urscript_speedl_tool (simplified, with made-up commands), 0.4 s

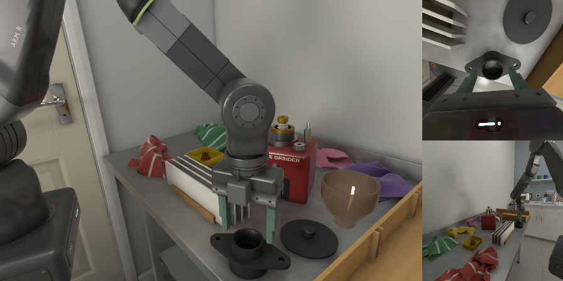R 45 316 386, 0 100 0, 88 0 -48, 73. Base. Camera 396, -2 35 94, 100 7 0

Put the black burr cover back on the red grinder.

speedl(in_tool([-0.002, -0.002, 0.064, -0.02, -0.01, 0.02]), a=5)
rq_move(86)
set_base([0.000, 0.000, 0.000])
